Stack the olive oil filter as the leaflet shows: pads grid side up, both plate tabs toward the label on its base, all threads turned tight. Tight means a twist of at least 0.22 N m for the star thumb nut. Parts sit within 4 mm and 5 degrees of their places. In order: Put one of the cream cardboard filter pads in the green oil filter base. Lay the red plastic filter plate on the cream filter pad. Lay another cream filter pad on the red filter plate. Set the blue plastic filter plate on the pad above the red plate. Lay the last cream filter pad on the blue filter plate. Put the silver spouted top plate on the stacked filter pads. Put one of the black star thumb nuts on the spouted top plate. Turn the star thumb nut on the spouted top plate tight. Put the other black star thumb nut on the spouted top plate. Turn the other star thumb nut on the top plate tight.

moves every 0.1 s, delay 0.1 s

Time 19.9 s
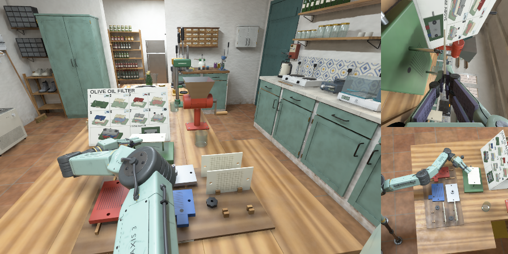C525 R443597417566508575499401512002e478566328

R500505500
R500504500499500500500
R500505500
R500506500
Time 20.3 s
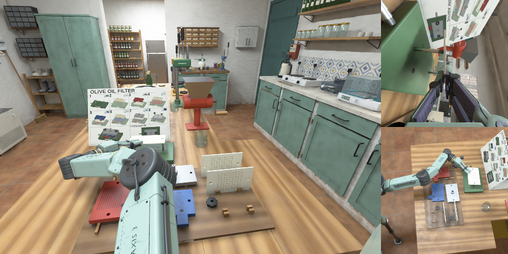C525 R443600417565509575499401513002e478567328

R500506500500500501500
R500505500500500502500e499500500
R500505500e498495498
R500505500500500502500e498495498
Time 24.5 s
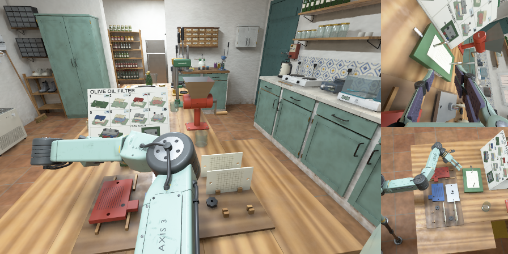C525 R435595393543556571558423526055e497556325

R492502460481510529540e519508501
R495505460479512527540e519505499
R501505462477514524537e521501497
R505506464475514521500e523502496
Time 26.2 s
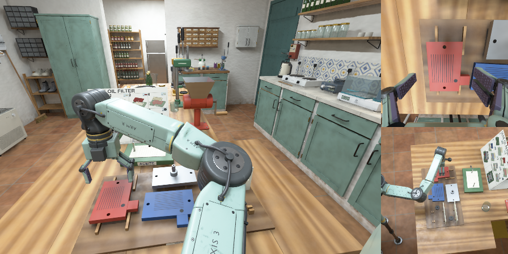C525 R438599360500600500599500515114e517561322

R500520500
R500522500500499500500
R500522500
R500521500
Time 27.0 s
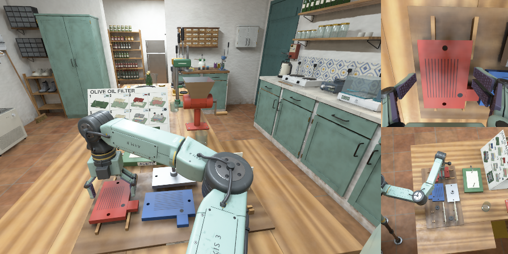C525 R438614360500600500599500516114e520568324

R500503500
R500502500
hold
hold
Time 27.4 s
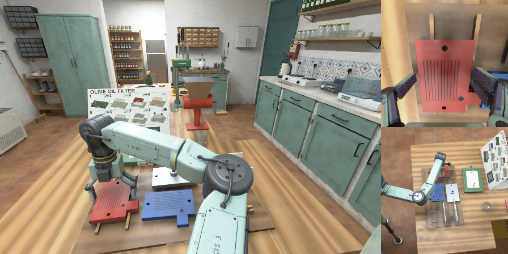C525 R438616360500600500599500516114e520568324

hold
R500500500499500500460
R500500500499500500460
R500500500500500500460
R500500500500500500460
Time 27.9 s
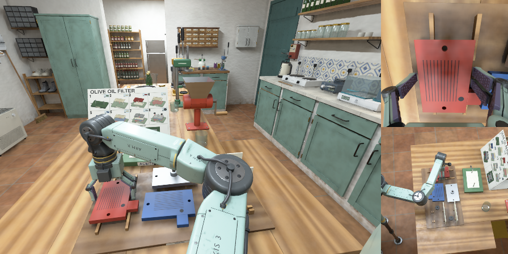C525 R438616360500600499599500516104e520569324

R500500500500500500460
R500500500500500500490
R500500500500500500490
R500500500500500500490
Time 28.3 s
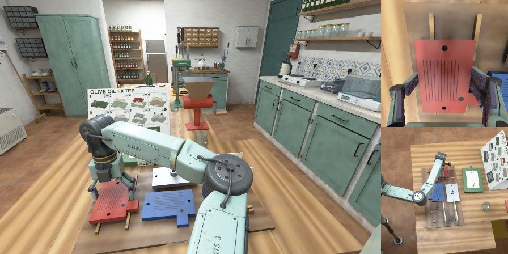C525 R438616360500600499599500516100e520569324

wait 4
R500497500
R500493500
R500487500
R500482499
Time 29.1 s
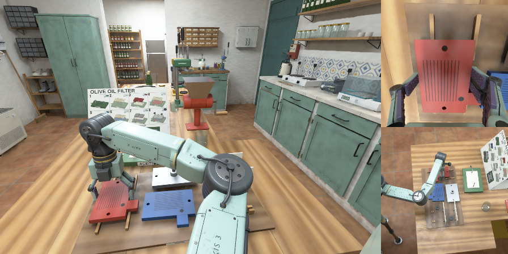C525 R438614360500600499599500516099e519567323

R498477500503501501500
R496474501506503503500
R493473502510505506500
R490473503514507508500
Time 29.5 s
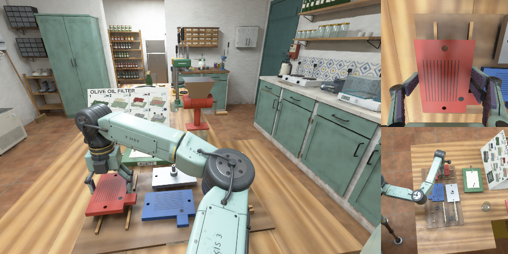C525 R437605360497600505599502513099e520562322

R487475503518509511500
R485477503520510514500
R486480503519510515500
R486481504518509514500e514500493
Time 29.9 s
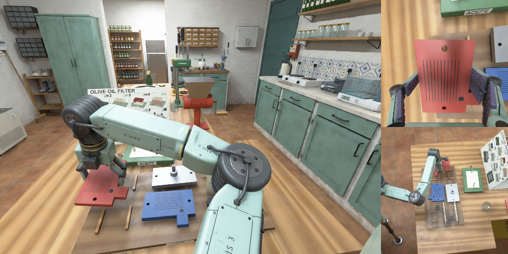C525 R432595361483594531599517502099e527558317

R489485503514506511500e510501495
R492488502511505508500
R496493501
R499498500502501502500
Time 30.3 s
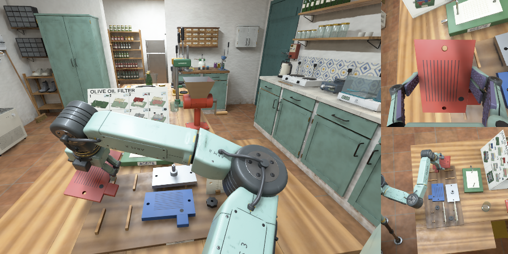C525 R428589362475583550595530498099e530558316

R500500500
hold
B500501500
B502503498
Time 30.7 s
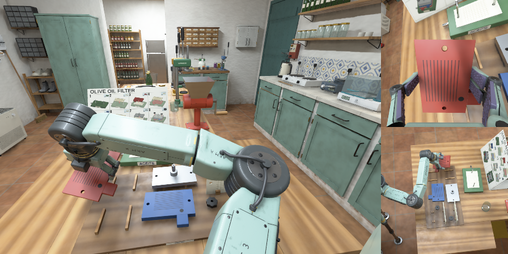C525 R427589363474582551595532498099e530558316

B504506493
B507511487
B510516481
B514521475
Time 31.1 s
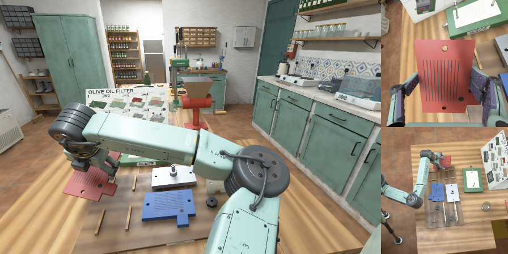C525 R427589363474582550595532498099e530558315

B516524470
B519528465
B522531461
B524534458
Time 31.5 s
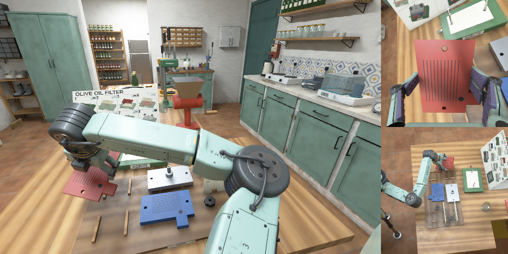C525 R427589363474582550595532498099e530558315

B526538454
B527540451
B529542448
B530543446
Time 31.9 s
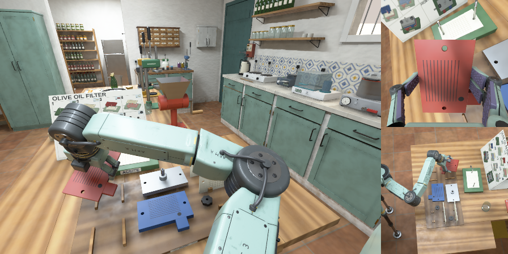C525 R428589363474582550595531498099e530558315

B532544445
B531544445
B531544445
B531545444
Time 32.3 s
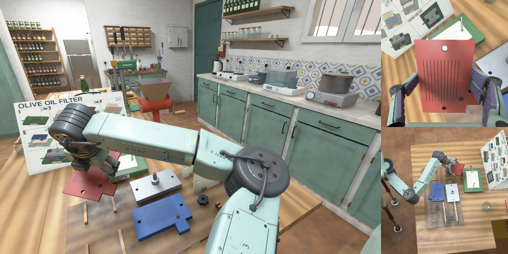C525 R427589363474582550595531498099e530558315

B531544446
B530542448
B528540450
B526538454
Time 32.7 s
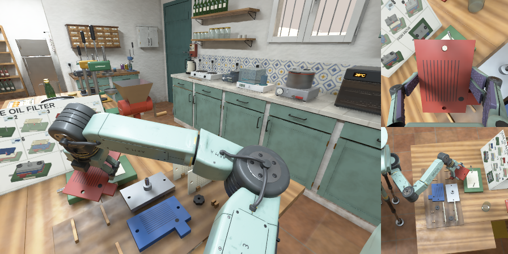C525 R428589363474582550595531498099e530558315

B524536456
B523533459
B520529464
B517525469
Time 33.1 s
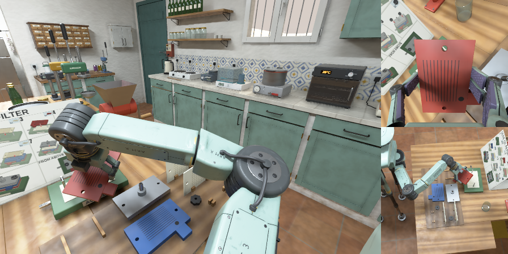C525 R427589363474582550595531498099e530558316

B514522474
B511517480
B508513484
B505508490
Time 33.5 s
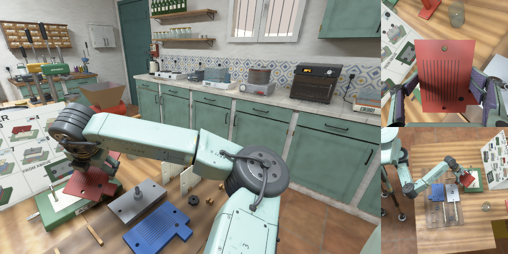C525 R428589363474582550595531498099e530558316

hold
hold
hold
hold
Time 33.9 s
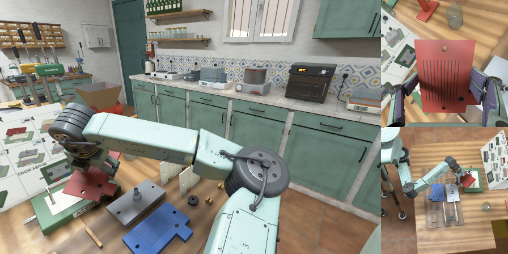C525 R427589363474582550595531498099e530558316

hold
R495500501496504500500
R489500502490508500500
R482501504484513499500
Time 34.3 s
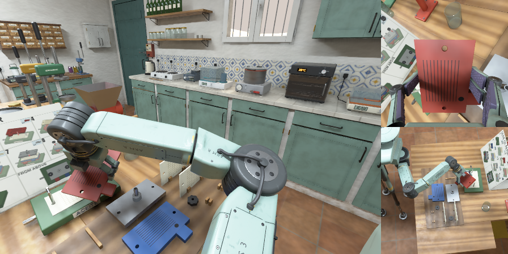C525 R425589363476585546595531491099e526557317

R477502504481516499500
R473501504478520498500
R471501505477522497500
R472502505478522495500
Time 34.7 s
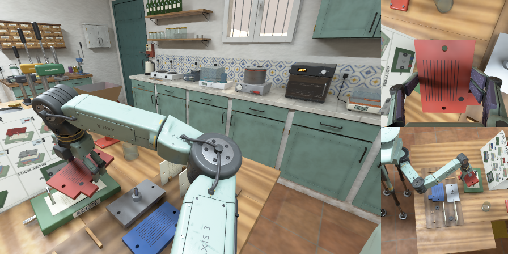C525 R415590365488597523588520458099e505554323

R474504505481521494500
R480504504487516495500
R485505503490512497500
R493506502495506498500
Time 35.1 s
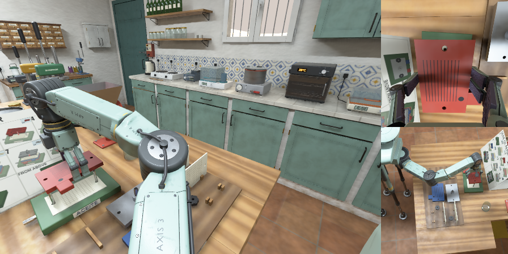C525 R406592366499600502576502435099e484555325

R497505501
R500503500500501500500
hold
hold
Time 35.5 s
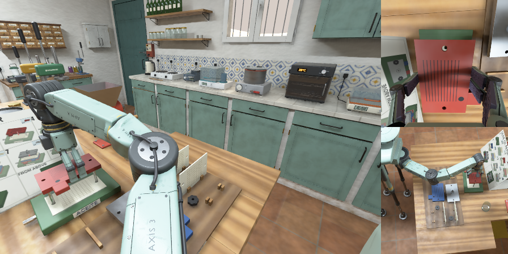C525 R406594367499600500574500433099e483556325

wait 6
R501499500
hold
hold
hold
R501502500499499500500
R502503499
R502503499
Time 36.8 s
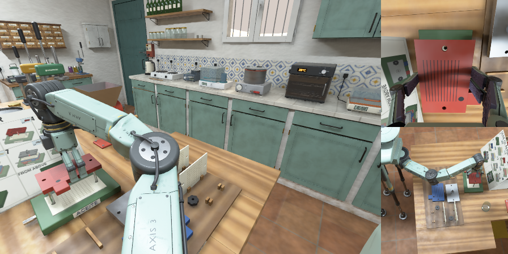C525 R406594367499600499575500434099e483556325

hold
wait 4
R500500500
R500502500
R500504499
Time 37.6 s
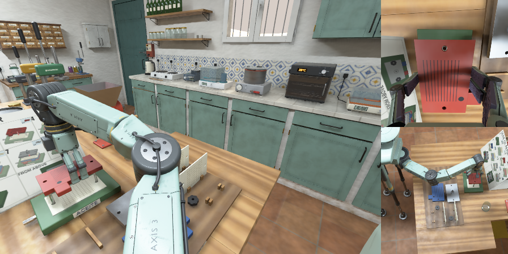C525 R406595366499600499575500434099e484557325

R500504499
R500504500
R500504500
R500505500
